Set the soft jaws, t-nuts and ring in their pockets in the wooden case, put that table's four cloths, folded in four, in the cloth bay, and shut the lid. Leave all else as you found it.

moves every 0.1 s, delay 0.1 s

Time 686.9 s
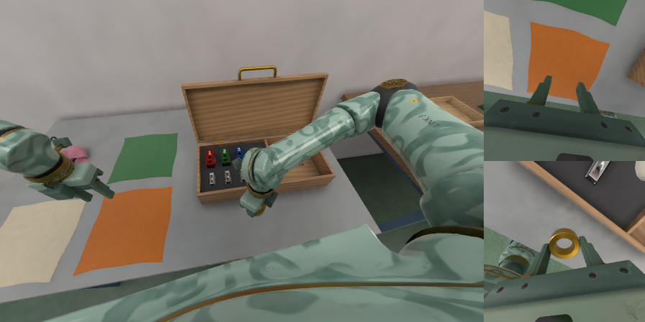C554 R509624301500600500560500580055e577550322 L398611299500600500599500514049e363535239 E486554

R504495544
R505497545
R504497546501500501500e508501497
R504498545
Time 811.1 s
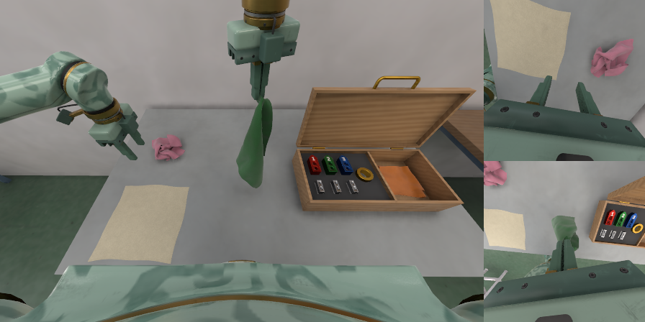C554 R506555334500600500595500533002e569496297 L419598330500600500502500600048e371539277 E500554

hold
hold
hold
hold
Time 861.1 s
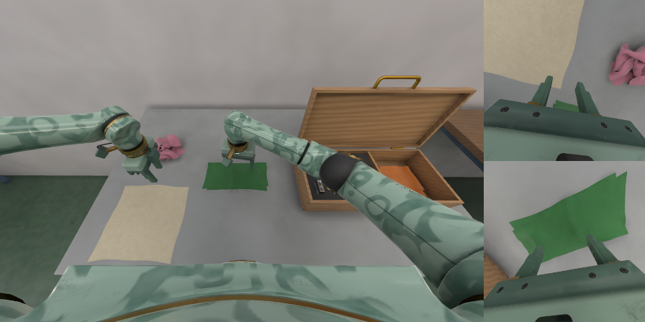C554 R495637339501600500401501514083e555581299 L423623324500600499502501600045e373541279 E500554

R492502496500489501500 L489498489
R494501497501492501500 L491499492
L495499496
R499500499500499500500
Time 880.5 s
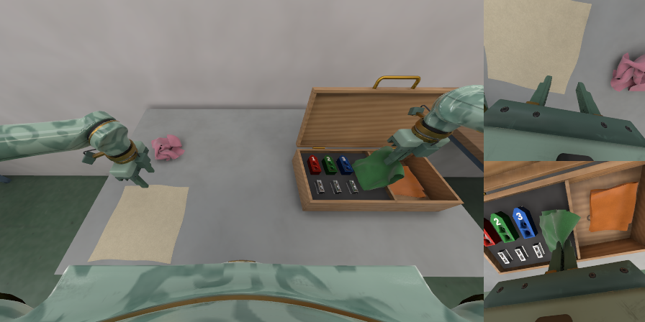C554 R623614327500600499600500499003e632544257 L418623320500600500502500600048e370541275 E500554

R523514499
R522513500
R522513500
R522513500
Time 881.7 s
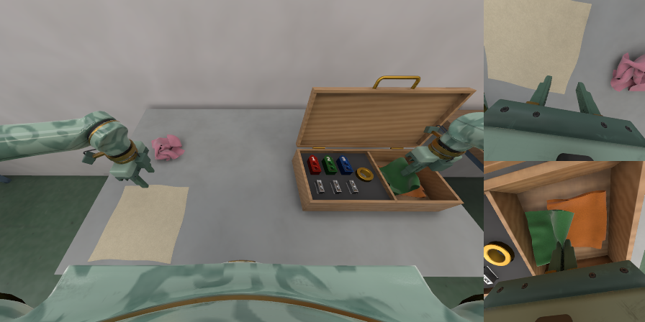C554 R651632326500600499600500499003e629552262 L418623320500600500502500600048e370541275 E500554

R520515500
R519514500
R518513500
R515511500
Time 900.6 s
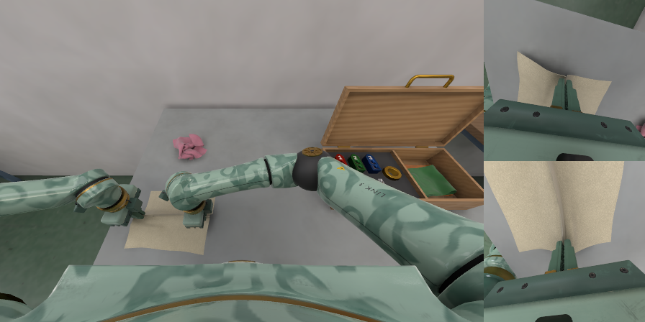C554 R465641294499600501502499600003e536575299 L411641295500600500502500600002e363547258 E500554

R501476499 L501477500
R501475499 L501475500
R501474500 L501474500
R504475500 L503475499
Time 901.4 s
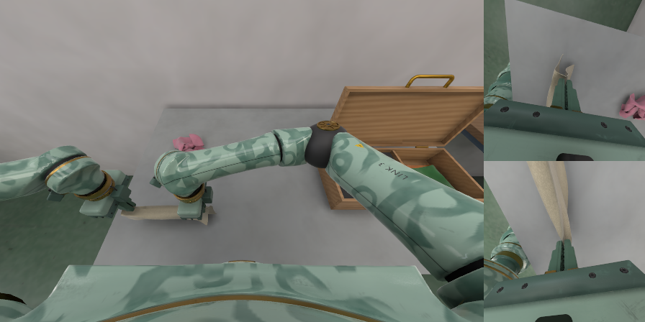C554 R469621294499600501502499600003e541562306 L416621295500600500501500600002e361543254 E500554

R524485500 L524485499
R526488500 L526488499
R527491500 L527491499
R528495500 L528494499
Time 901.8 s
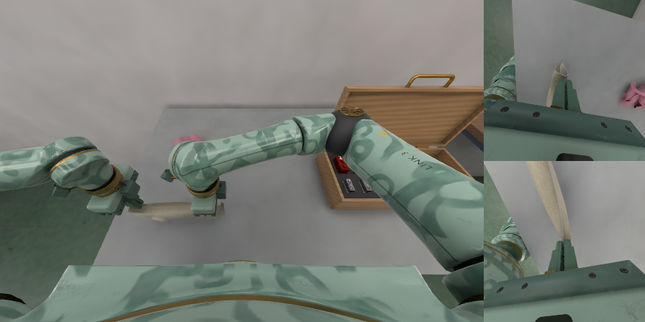C554 R479615294499600501502499600003e551557308 L426616295500600500501500600002e364540263 E500554

R529497500e527499501 L529497499
R529498500e527501500 L529498500
R527499499 L528498500
R525499499 L525499499
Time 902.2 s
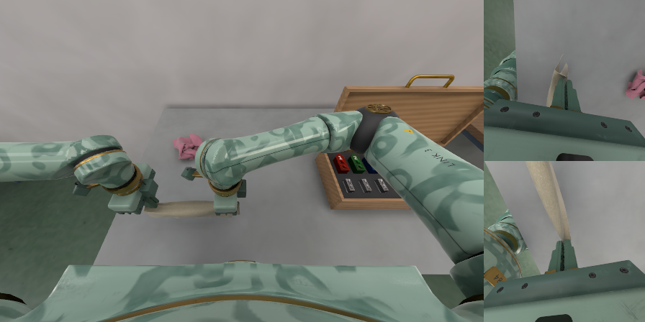C554 R490615294499600501502499600003e560557309 L436615295500600500501500600002e369540273 E500554

R522499499 L522499499
R519499499 L518500499
R515500500 L516499500
R512500500 L512499500
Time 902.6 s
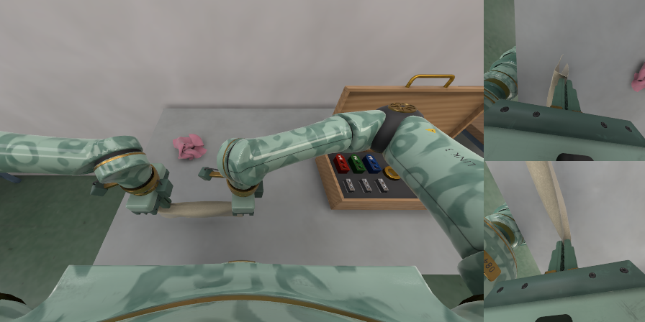C554 R499614293499600501502499600003e571556308 L446614294500600500501500600002e377542285 E500554

R510500500499500499500 L509500500
L505500499
R502500499 L502500499
R500500499
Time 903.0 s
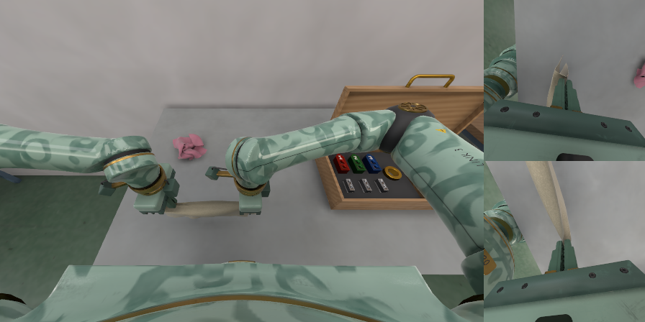C554 R502614293500600500502500600003e573556307 L448614294500600500501500600002e379542287 E500554

hold
hold
hold
hold
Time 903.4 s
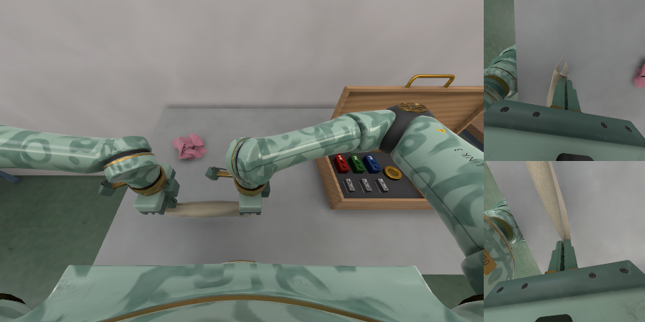C554 R502614293500600500502500600003e573556307 L448614294500600500501500600002e379542287 E500554

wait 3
R500503502 L500503502
R500506505 L500506505
R500509508 L500509508
R500510510 L500510510
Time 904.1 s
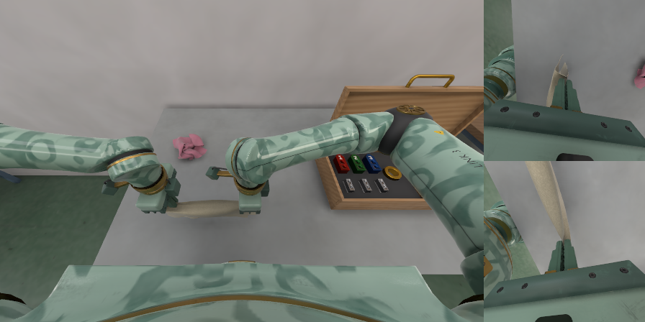C554 R502616295500600500502500600003e573557307 L448616296500600500501500600002e379543287 E500554

R500510511 L500510511
R500510514e503512496 L500510514
R500509517 L500509517500500500500
R500509518 L500509518
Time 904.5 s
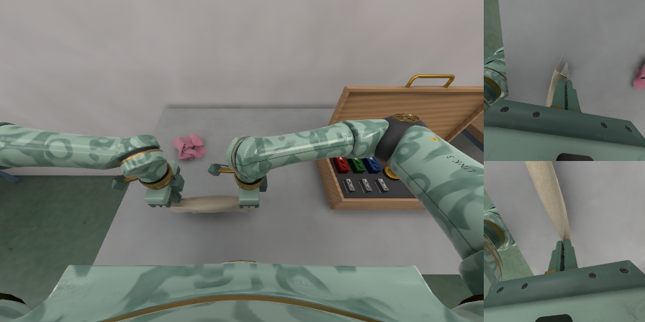C554 R502621301500600500502500600003e574562306 L448621302500600500502500600002e381545289 E500554

R500508519501500501500 L500508519
R500509519 L500508519
R500509520 L501509520
R500510520500500500500 L501510520500500500500
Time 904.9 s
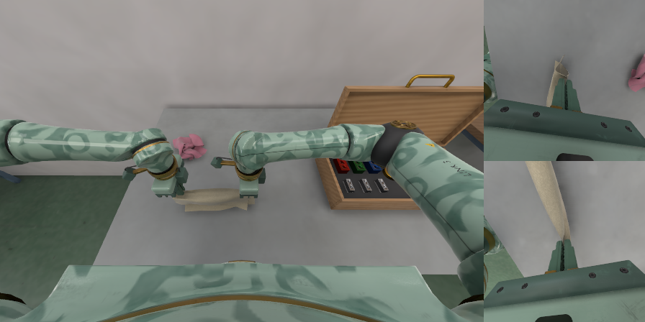C554 R502625310500600500502500600003e575565305 L449625310500600499501501600002e383547291 E500554

R499511519499500500500 L500511519498500500500
R499512518498500500500 L500512518
R500513518497500500500 L500513518498500500500
R500513518497500500500 L500513518497500500500
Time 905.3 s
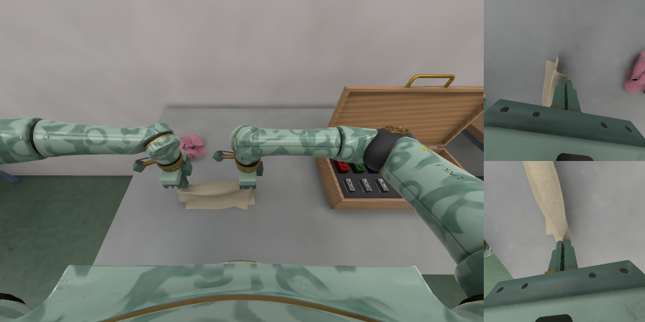C554 R502630317500600497502503600003e573567304 L449630317500600497502503600002e386548293 E500554

R500513518498500500500 L500513518497500499500
R500514517498500500500 L500514517498500499500
R500514516497500501500 L500514516498500500500
R500514516497500501500 L500514515497500500500
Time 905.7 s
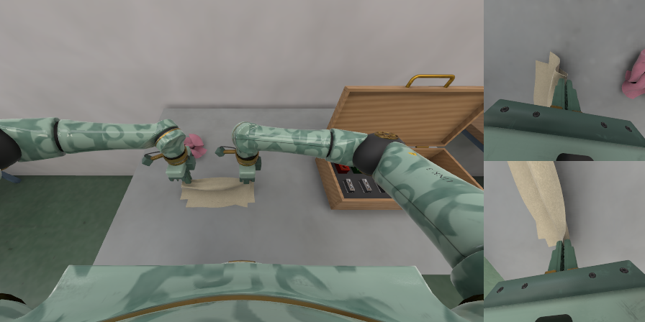C554 R502636325500600492502508600003e569571303 L449636326500600492501508600002e392552297 E500554

R500514515497500500500 L501514515496500500500
R500514514497500500500 L501514514496500500500
R500513514497500500500 L500514513497500500500
R500512513497500500500 L500512513497500500500
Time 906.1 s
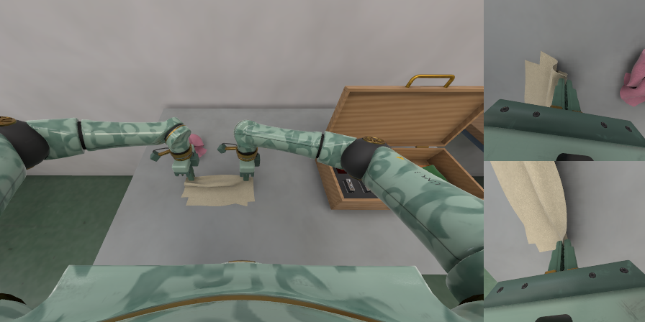C554 R502643331500599486501514599003e564573302 L449643332500599486501514599002e398556300 E500554

R499510512 L500510512
R500508511499500500500 L500508509498500500500
R500506508499500500500 L500506508
R500504506 L500504506
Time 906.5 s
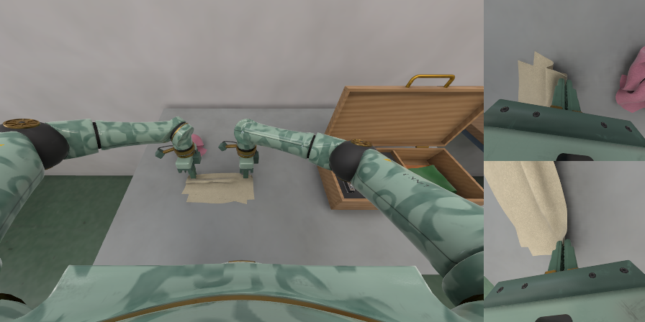C554 R503646335500599483501517599003e560574302 L449646336500598483501517598002e402558302 E500554

R500502503 L500502503
hold
L500500500
hold
hold
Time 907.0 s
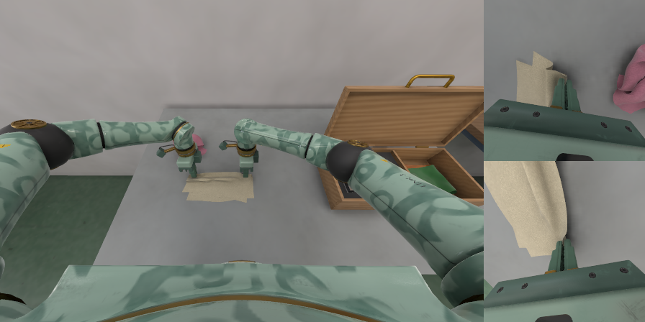C554 R503647336500599483501517599003e558575302 L449647337500599483501517599002e403559302 E500554

R500494500 L500494499
R500488499502500500500 L500488499501500501500
R500482499503500500500 L500482499503500501500
R500480498504500500500 L500479498504500500500
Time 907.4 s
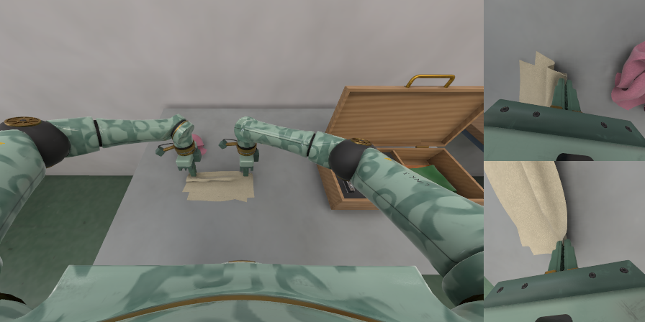C554 R502643336500599486501514599003e560573303 L449643337499599485501515599002e401556302 E500554

R500476498505500500500 L500476498505500500500
R500473497505500500500 L499473498505500500500
R501471497506500500500 L500470498506500500500
R500470497506500500500 L500469497506500500500
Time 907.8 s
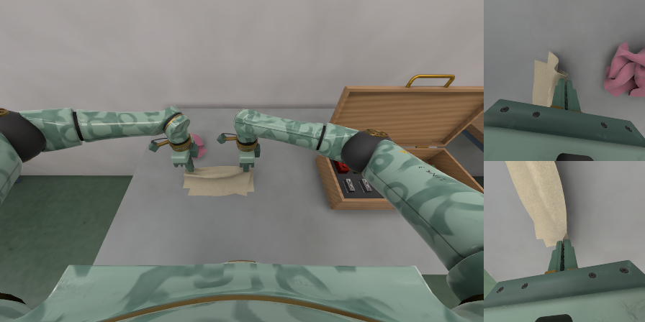C554 R502634336500600492502508600003e565569304 L449634337500600492501508600002e397552301 E500554

R500469496505500500500 L500469497505500500500
R500470496504500500500 L500470497504500500500
R501473497 L500473497
R500475497 L500475496
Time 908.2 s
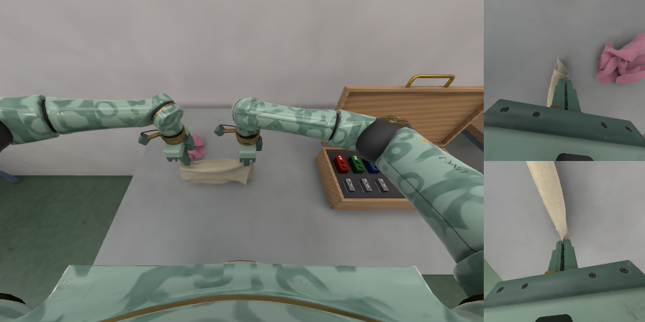C554 R502621335499600500501500600003e569562306 L449621336500600500501500600002e392544298 E500554

R500479497 L500479497
R500483498 L500483498
R500490499 L500490499
R500496499
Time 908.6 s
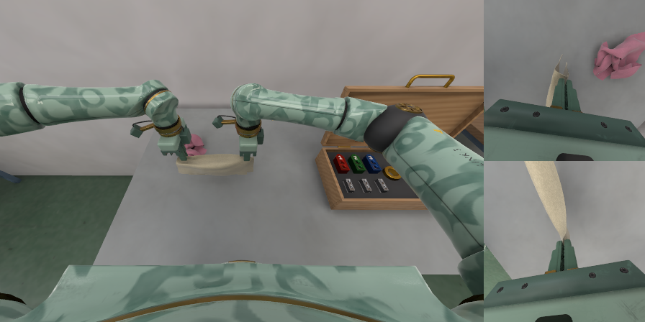C554 R502613334499600500502500600003e571556308 L449613335500600499501501600002e390539297 E500554

hold
hold
hold
hold
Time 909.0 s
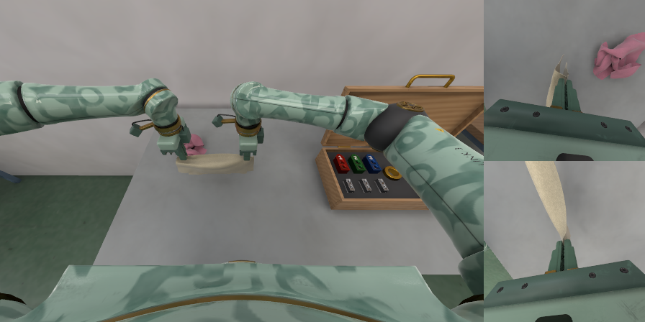C554 R502612334500600500501500600003e571556308 L449613335500600499501501600002e390539297 E500554

hold
hold
hold
hold
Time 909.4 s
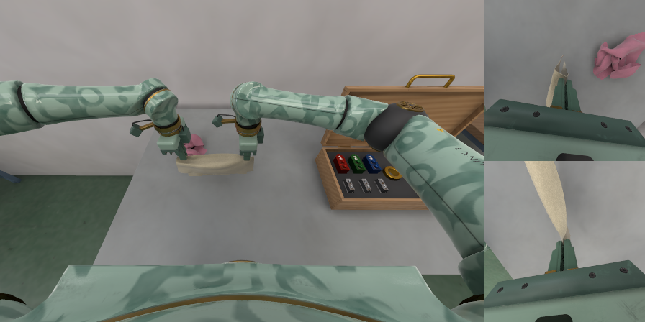C554 R502612334500600500501500600003e571556308 L449613335500600499501501600002e390539297 E500554

hold
hold
hold
hold
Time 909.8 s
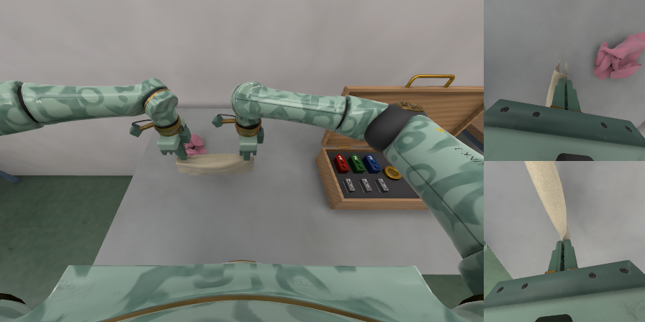C554 R502612334500600500501500600003e570556308 L449613335500600499501501600002e390539297 E500554

hold
R500500493 L500499492
R500500485 L500500484
R501500475 L499500475
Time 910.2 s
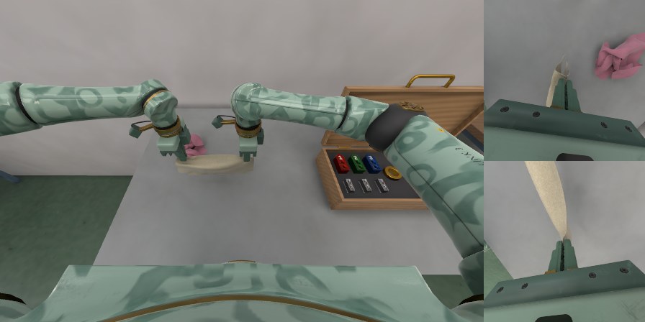C554 R502613331499600500501500600003e571556308 L449613331500600499501501600002e389539296 E500554

R501500468500500499500 L500500469
R501501463e506502498 L500500463
R500502459 L500501459500500500500
R500502457 L500501458
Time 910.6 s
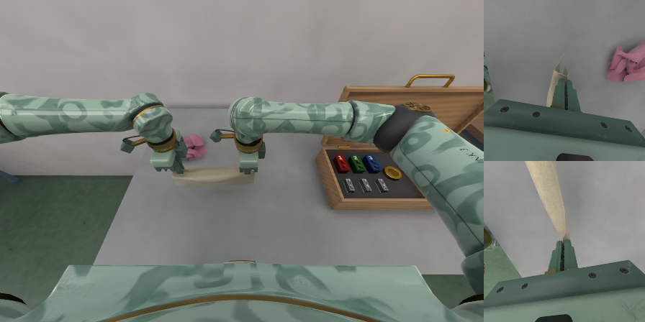C554 R502613316500600501501499600003e574556307 L449613317500600500501500600002e384540292 E500554

R501501458 L500501458
R501500461 L500501461
R501501465 L500501465e494499494
R500501473 L500500473
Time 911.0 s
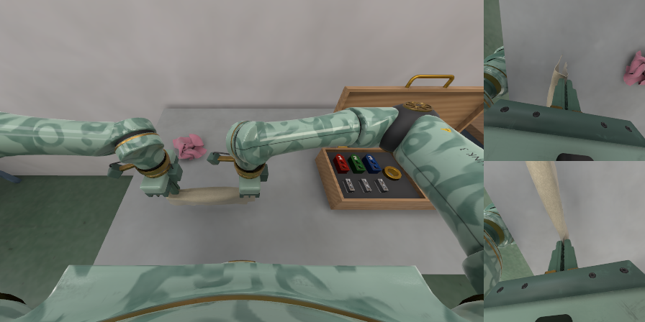C554 R502614300500600501501499600003e574555308 L448614301500600500501500600002e380540288 E500554

R500501480 L500500481
R500500489 L500500489
hold
hold
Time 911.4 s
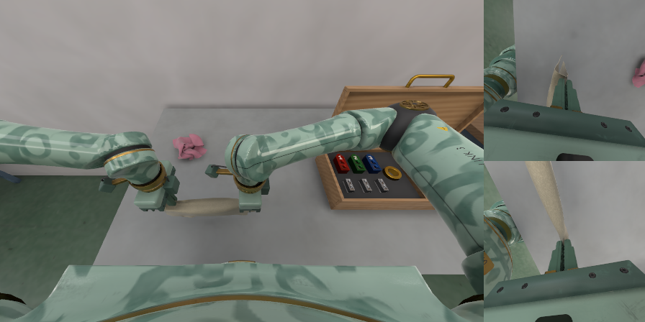C554 R502614295500600500501500600003e573555308 L448613295500600500501500600002e379540287 E500554

hold
hold
hold
L500500500501500500500
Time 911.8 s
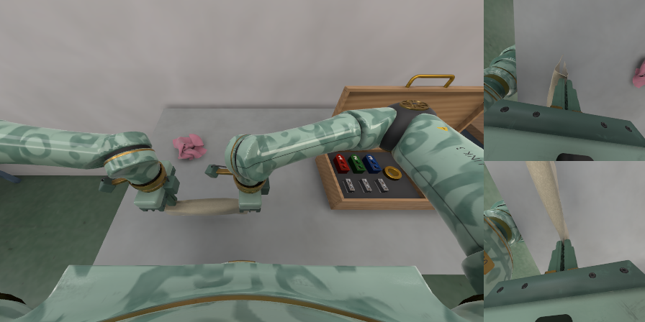C554 R502614295500600500501500600003e573555308 L448614296500600500501500600002e379540287 E500554

hold
hold
hold
hold
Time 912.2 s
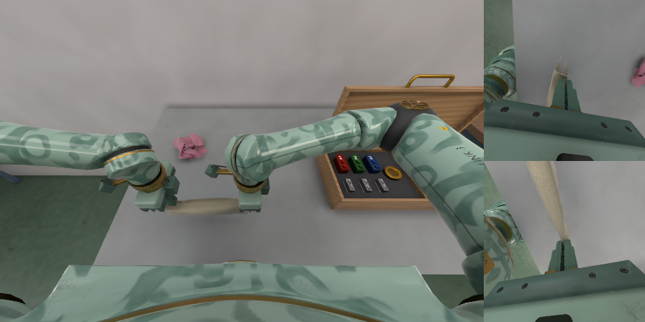C554 R502614295500600500501500600003e573555308 L448614296500600500501500600002e379540287 E500554

R500503502 L500503502
R500507504 L500507504
R500509506 L500510506
R500510508 L500510508
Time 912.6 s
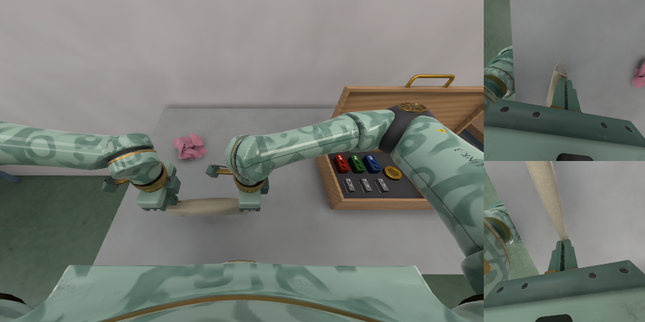C554 R502616296500600500501500600003e573557307 L448616297500600500501500600002e380542288 E500554

R500511511500500500500 L500511511
R500511514e503513496 L500512513
R500510517 L500511516
R500510518 L500509518
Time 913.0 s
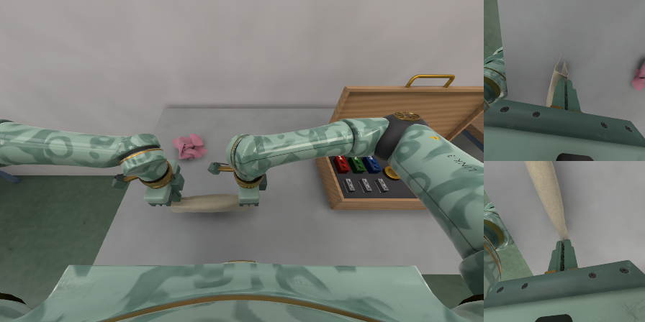C554 R502621302501600499502501600003e574561306 L448621303500600500501500600002e381544289 E500554

R500509519 L500508519
R500508519 L501508520
R500508520 L500509520
R500509520500500500500 L500509520500500500500
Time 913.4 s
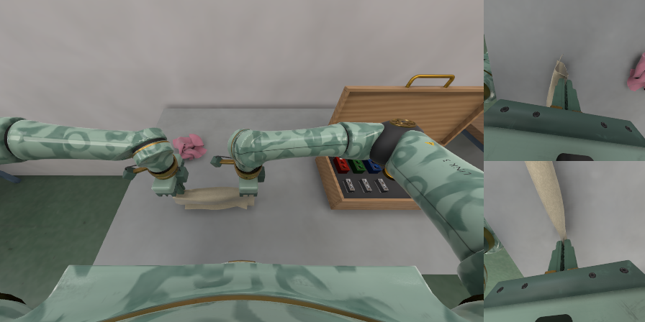C554 R502625311501600499501501600003e574564305 L448625311500600500501500600002e384546292 E500554

R500511519499500500500 L500510519499500500500
R500512518498500501500 L500512518498500500500
R500513518497500501500 L501513518498500500500
R500513518497500500500 L501514519498500500500
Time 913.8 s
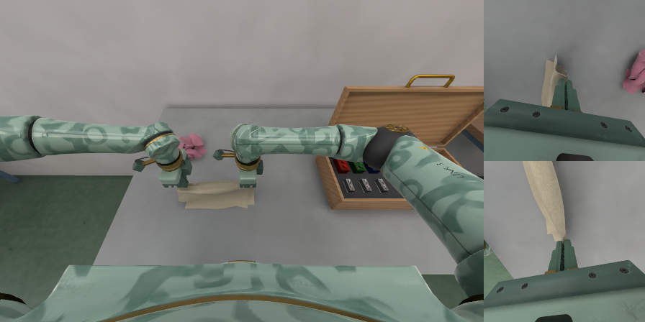C554 R502629318500600497501503600003e573566304 L449629318500600498501502600002e386547294 E500554

R499514518498500500500 L500514518497500500500
R499514518498500500500 L500514517497500500500
R500514516497500500500 L500514516497500500500
R501514515497500500500 L500514515497500500500
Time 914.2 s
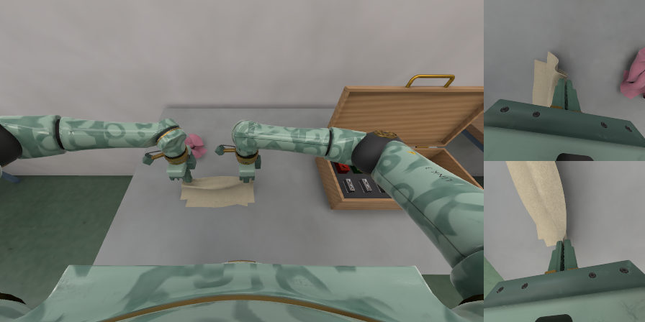C554 R502636326501600491501509600003e568570304 L449636327500600492501508600002e393551298 E500554

R500513515497500501500 L500514515497500500500
R499513514497500501500 L500514514497500500500
R500513513497500500500 L500513514497500500500
R500512513497500500500 L500512513497500500500
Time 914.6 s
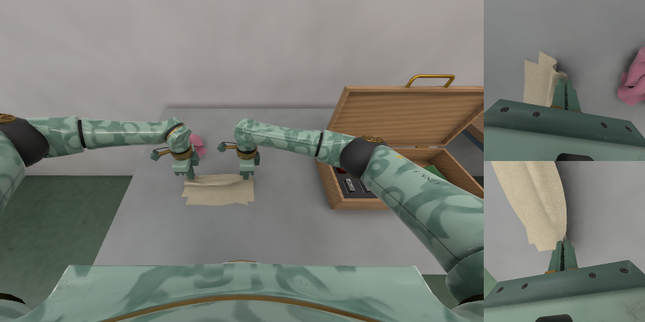C554 R503642332500599486501514599003e563573303 L449642333499599487501513599002e398555301 E500554

R499510512498500500500 L501511511497500500500
R500508511499501500500 L501508510
R500506509 L500506508499500500500
R500505506500500500500 L500505506
